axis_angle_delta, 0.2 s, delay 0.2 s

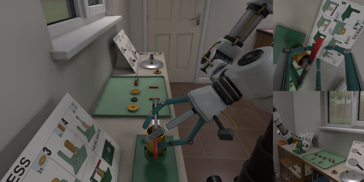R 512 123 196, 76 -5 -65, 64 -15 75, 55, tips 0 -34 199, 29 17 199, -29 17 199. Base. Camera 535 448 525, 2 -87 -50, -100 0 -4

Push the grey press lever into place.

position: 0.1 0.1 1.2; rotation: 0.14 -0.99 0.00 0.1; gripper: 5.5; thumb: 0.0 0.0 0.0; index: 0.0 0.0 0.0; middle: 0.0 0.0 0.0
base: 0.0 0.0 0.0
